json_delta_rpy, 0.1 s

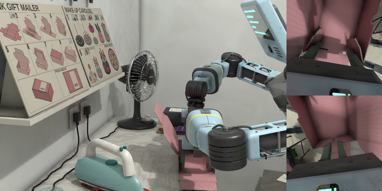R 492 -138 70, 0 8 -100, 99 13 1, 20. L 468 48 32, 6 -38 -92, -99 -13 -1, 86. Base. Camera 387 1389 558, 20 -96 -20, -98 -21 1

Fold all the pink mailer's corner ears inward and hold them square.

{"right": {"grip": 0.22}, "left": {"position": {"x": -2.7, "y": 18.8, "z": 5.0}, "rotation": {"roll": 0.6, "pitch": 0.5, "yaw": 1.6}, "grip": 0.43}}
